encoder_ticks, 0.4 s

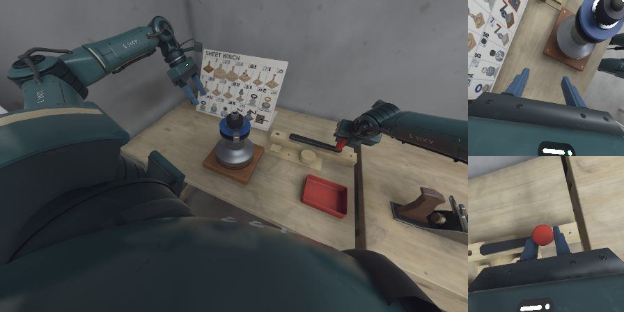R joints 98 -2 -126 52 -88 40 49, 682 19 97, 56 14 -82, 25 -97 0, 29. L joints 108 86 -101 79 -66 88 -69, 424 511 203, 19 -39 -90, -89 -45 0, 65. Torso joints 431. Base. Head 41 49. Camera 89 51 496, 50 43 -75, 65 -76 0
3158,2021,610,2644,1048,2498,2610,29,3275,3026,898,2951,1299,3049,1261,65,431,0,0,2048,2511,2602

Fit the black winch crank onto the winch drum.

3221,2039,633,2698,1063,2538,2617,0,3275,3027,898,2951,1299,3049,1261,65,431,0,0,2048,2511,2602
